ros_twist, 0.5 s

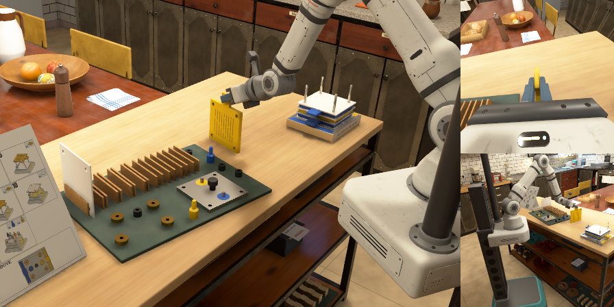R 667 266 154, 82 28 -50, 32 -95 0, 10. Base. Camera -692 854 775, 80 -36 -48, -38 -92 5

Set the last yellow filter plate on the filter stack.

twist: {linear: {x: 0.007, y: -0.014, z: 0.075}, angular: {x: 0.08, y: 0.00, z: 0.01}}
gripper: {position: 0.000}
cmd_vel: {linear: {x: 0.000, y: 0.000}, angular: {z: 0.000}}
